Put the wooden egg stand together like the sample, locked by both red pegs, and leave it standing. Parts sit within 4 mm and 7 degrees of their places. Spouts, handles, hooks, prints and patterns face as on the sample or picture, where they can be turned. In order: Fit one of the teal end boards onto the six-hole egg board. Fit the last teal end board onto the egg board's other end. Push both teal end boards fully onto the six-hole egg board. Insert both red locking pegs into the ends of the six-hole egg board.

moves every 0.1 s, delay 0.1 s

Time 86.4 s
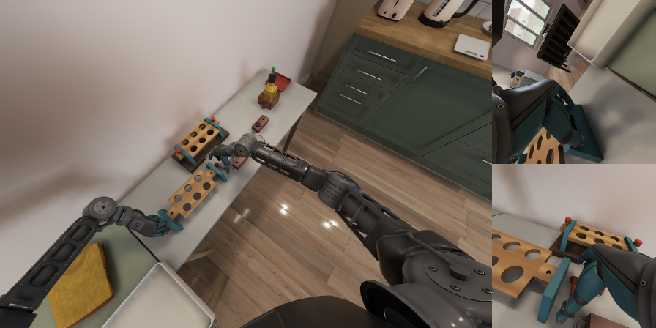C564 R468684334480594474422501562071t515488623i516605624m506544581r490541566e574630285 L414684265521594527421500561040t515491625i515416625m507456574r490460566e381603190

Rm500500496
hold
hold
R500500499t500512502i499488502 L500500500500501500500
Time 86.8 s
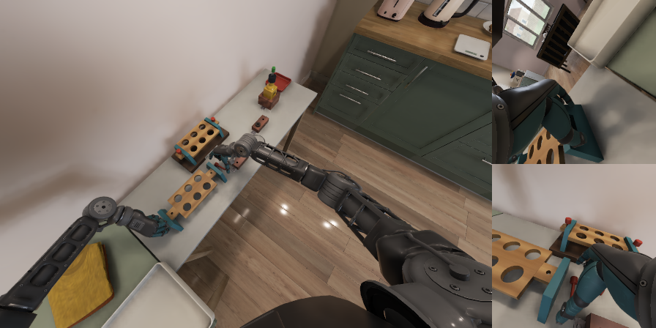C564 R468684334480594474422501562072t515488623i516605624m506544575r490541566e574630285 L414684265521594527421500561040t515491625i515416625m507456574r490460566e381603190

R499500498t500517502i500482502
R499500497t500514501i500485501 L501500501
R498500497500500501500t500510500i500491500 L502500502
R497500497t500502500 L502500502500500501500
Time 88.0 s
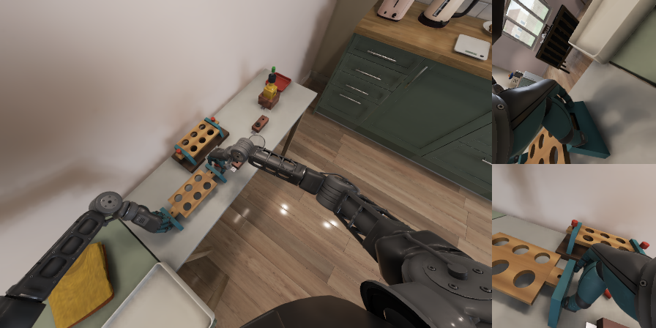C565 R460681326479594474422500563036t513511624i514579625m506544573r490541565e568628281 L412680267521594526422500563040t517491625i516416626m507456574r490460566e377601191

R495500493t502508500i501496500m500500497r500500497 L505500506i498500500
R497500496t502505500i500493500m500500497r500500497 L503500504t497500500
Rt502497500i500500501m500500497
Rm500500499r500501499 Lt497500500
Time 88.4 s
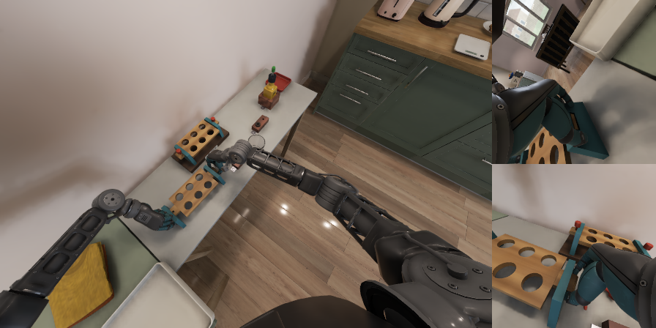C564 R463684327480594474422500562023t513520624i515572625m506544568r490541561e572632283 L418684271521594526422500563040t516491625i515416626m507456574r490460566e383604196

Rt502497500m500500502r500500502 Lt497500499
Rt502492500i500512500m500500504r500500503
Rr500499503
Rm500500503r500500502 Lt498500500
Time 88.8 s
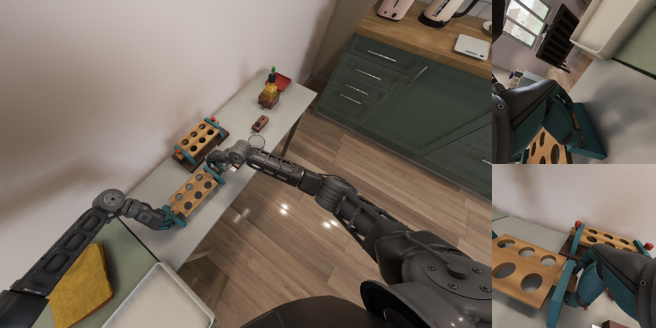C564 R463684326479594474422500562031t514515624i515578626m506544571r490541563e572632283 L418684271521594526422500563040t515491624i515416626m507456574r490460566e383604196

Rr500500502 Li500500499
Ri500501500
R498500498 L502500501
R496500497500501501500 L504500503
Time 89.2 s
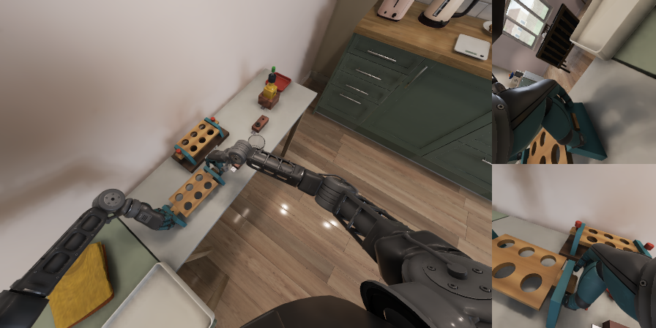C564 R463684326479594474422500562037t514512624i515583626m506544573r490541565e572632283 L418684271521594527422500563040t514491624i515416625m507456574r490460566e383604196

R493500494500502501500 L506500507
R492500491 L508500510t500500501i500499501
R491500490 L508500510
R493500491500500500500 L507501508t499500500
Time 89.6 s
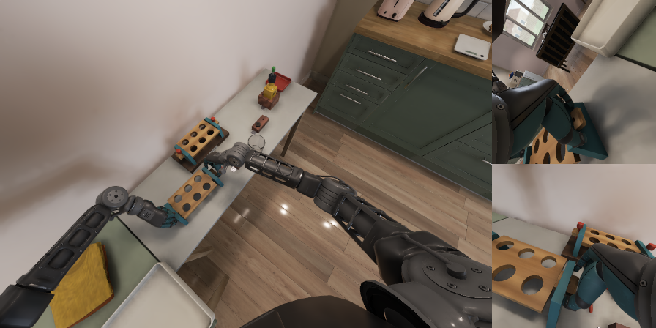C564 R460684324478594474423500563037t513511624i514582626m506544573r490541565e571633282 L421684274521594526422500563039t516490625i515416625m507456574r490460566e383605198

R495500493 Lt498501500
R497500496 Lt498498500i499505500
Lt498492499i499511499m500500497r500500497
Lt499488499i500514499
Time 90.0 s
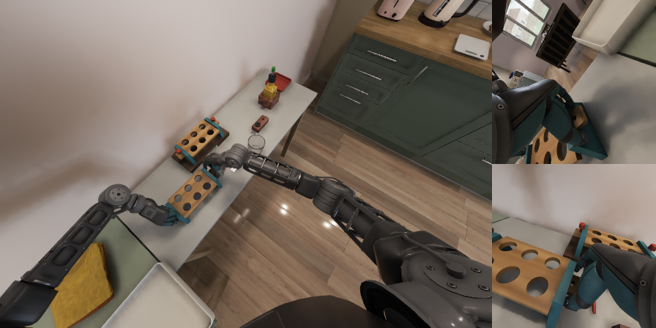C564 R459684323479594474423500564037t512511624i513583625m506544573r490541565e571634281 L422684275521594526422500563039t517490625i517416626m507456574r490460566e384606199

L502500503t498490499i499510499m500500497r500500497
R497500496 L502500504t498498500i499501500m500500497r500500497
R496499494 L503499505t497503500i498497500m500500497
R496499493 L504499506t497505500i498496500m500500497r500500497
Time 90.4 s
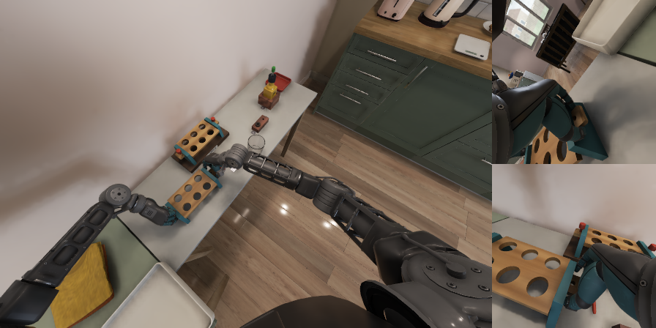C564 R459684323479594474423500564037t511512624i513583625m506544573r490541565e571634281 L422684275521594526422500563026t518481624i517423625m507456569r490460562e384606200

R495499492 L505499506t497507500i498496500r500499499
L505499506i497496500m500500501r500499500
Lt496506500i497496500m500500502r500500502
R495500493 Lt495506500i497496500m500500503r500500502
